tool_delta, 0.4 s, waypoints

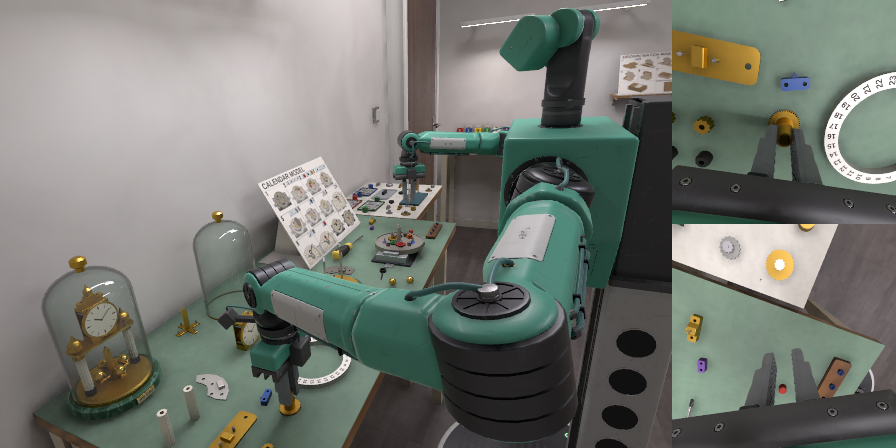R 247 429 1441, 0 100 0, 100 0 9, 18. L -116 498 541, 0 100 0, 41 0 91, 15. Base. Camera 1383, -2 34 94, 100 7 0

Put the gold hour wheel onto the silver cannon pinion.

R497487488500498504507 L500504484500500500485 B500500500
